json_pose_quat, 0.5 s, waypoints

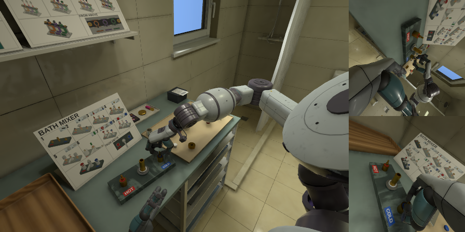R 701 -11 876, 4 -1 -100, 83 55 3, 2, tips 25 41 133, 28 71 136, 9 55 81. L 503 179 972, 7 -85 52, -45 44 78, 119, tips 21 14 152, 30 -130 154, 6 -130 154. Base. Camera 236 388 1504, 56 -61 -56, -75 -67 -1
{"right": {"position": [0.701, -0.011, 0.876], "rotation": [0.020, 0.473, 0.881, 0.008], "gripper": 0.002, "thumb": [0.025, 0.041, 0.133], "index": [0.028, 0.071, 0.136], "middle": [0.009, 0.055, 0.081]}, "left": {"position": [0.503, 0.179, 0.972], "rotation": [0.845, 0.481, -0.081, 0.217], "gripper": 0.119, "thumb": [0.021, 0.014, 0.152], "index": [0.030, -0.130, 0.154], "middle": [0.006, -0.130, 0.154]}, "base": [0.000, 0.000, 0.000]}

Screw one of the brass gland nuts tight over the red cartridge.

{"right": {"position": [0.699, -0.024, 0.937], "gripper": 0.011, "thumb": [0.024, 0.036, 0.133], "index": [0.027, 0.081, 0.135], "middle": [0.009, 0.054, 0.091]}, "left": {"position": [0.503, 0.178, 0.972]}}
